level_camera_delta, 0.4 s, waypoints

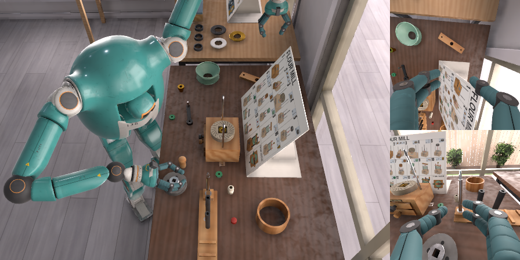R -90 1081 631, 94 33 8, 8 0 -100, 28, tips 0 -23 145, 12 22 147, -12 22 147. L 293 869 1193, 1 100 -1, 100 -1 -1, 54, tips 0 36 145, 12 -35 146, -12 -35 147. Base. Camera 1221, -3 79 62, 100 3 0

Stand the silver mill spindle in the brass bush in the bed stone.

R530557493500509484501t500500500i500499500m500500500 L500500500500500500501t500501500i500500500m500500500 B500500500
